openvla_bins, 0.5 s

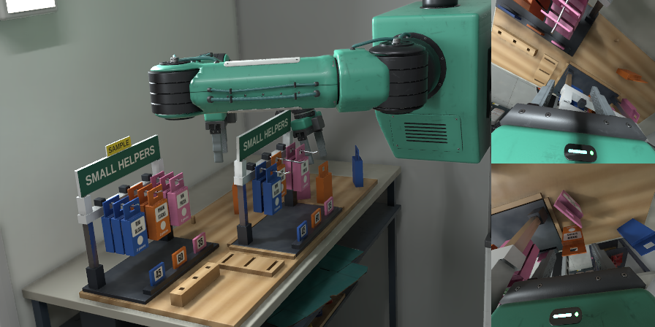R 204 -21 1951, 28 95 16, 54 -29 79, 72. L -61 -27 1666, 7 95 29, 10 -30 95, 72. Base. Camera 724, -8 -95 -29

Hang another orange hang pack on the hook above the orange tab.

137 154 131 128 128 128 168 128 128 128 128 128 128 168 128 128 128
